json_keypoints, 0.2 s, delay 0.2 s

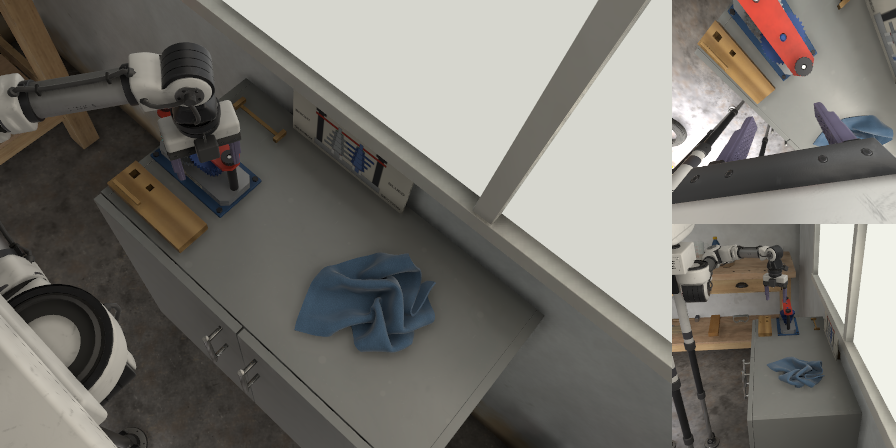R 578 169 217, 1 1 -100, 90 -43 0, 81. Base. Camera 292 -294 1081, 37 25 -90, 67 -73 7
{"arm": {"points": [577.1, 168.3, 337.2, 532.5, 190.5, 217.0, 623.6, 147.6, 217.5]}, "base": [0.0, 0.0, 0.000]}

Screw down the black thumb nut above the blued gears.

{"arm": {"points": [507.2, 141.2, 379.1, 449.0, 169.0, 258.9, 566.6, 113.7, 259.4]}}
